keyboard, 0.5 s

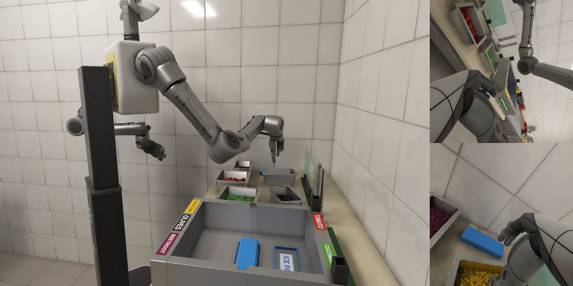R 304 359 1341, 5 99 13, 38 -14 92, 67, tips 12 9 134, 26 93 136, 7 92 135, -11 44 71. L -300 276 1215, -6 -24 -97, -89 -43 17, 104, tips 9 10 133, 25 -112 135, 6 -113 135, -11 -113 131. Base. Camera 490, 0 21 98, 100 1 0

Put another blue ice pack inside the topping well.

R> d26 f48 w86 q6 x1
